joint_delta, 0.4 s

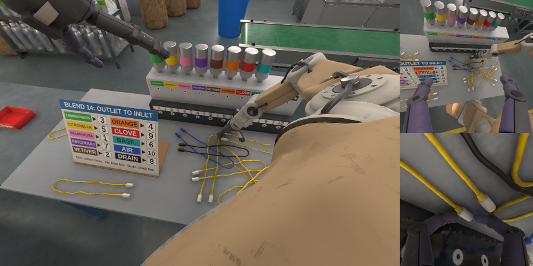R joints 49 65 -106 79 -12 -18 25, 354 -536 6, 39 -12 -91, 29 96 0, 26, tips 0 -21 130, 0 21 130. L joints 138 -10 -104 70 -36 41 -120, 366 -166 555, 11 -57 -82, -82 -51 25, 126, tips 0 75 146, 0 -74 147. Torso joints 663. Base. Head -45 52. Camera 68 -57 705, 43 -43 -79, -71 -71 0

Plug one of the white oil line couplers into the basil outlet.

R486485499476514507500499t500499500i500498499 L500499500498500501500500 B500500500
